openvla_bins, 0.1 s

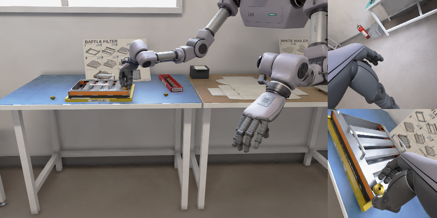R -195 -122 1399, 0 94 34, -61 -27 74, 41, tips 15 19 124, 23 75 125, 5 74 125, -13 75 122, -34 75 109. L 251 86 761, -1 94 34, 84 -18 51, 96, tips 15 12 123, 26 -105 124, 5 -106 125, -16 -106 122, -40 -102 103. Base. Camera 1225, 1 -94 -34

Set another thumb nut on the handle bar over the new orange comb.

129 118 124 128 126 127 107 128 128 128 128 128 128 128 128 128 128 128 128 128 128 128 128 128 128 128 128 128 255 128 128 128 128 128 128 128 128 128 128 128 128 128 128 128 128 128 128
